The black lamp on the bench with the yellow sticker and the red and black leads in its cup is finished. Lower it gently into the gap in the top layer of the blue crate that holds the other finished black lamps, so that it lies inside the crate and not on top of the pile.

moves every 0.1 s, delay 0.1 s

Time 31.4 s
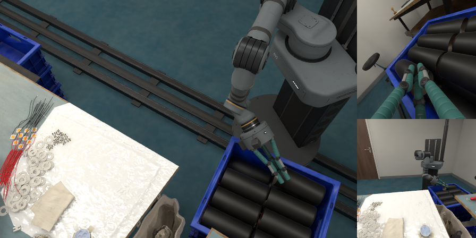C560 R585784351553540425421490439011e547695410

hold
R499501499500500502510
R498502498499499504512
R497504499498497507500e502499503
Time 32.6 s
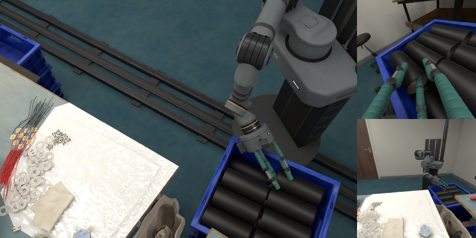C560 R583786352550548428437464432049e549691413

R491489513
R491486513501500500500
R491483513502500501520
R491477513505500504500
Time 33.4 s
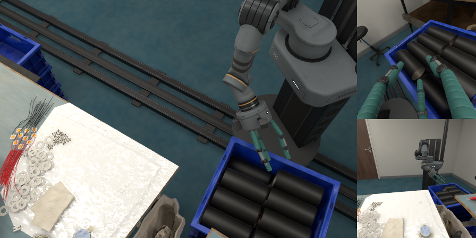C560 R575767362544563436440467427076e549667422

R497462504508500505532
R498469502
R499477500502499501500
R500488499
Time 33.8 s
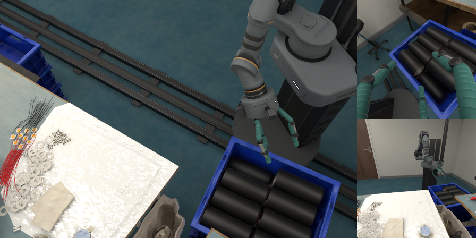C560 R574752364539572443442471424112e555645429

hold
hold
hold
hold
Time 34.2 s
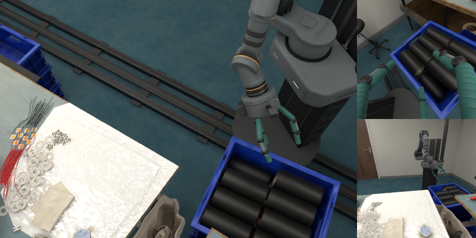C560 R574751363540572443443471423112e555644429

hold
hold
hold
hold
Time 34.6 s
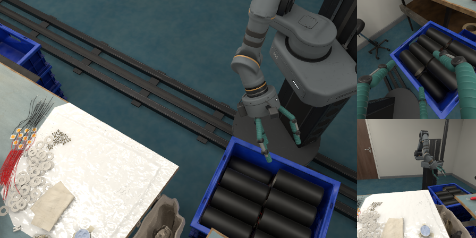C560 R574751363540572443443471423112e555644429

hold
hold
hold
hold
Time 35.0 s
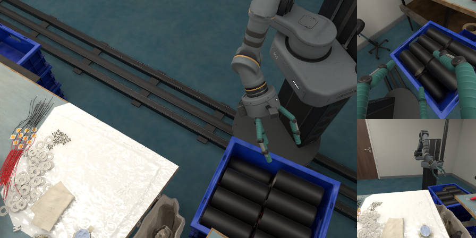C560 R574751363540572443443471423112e555644429

done
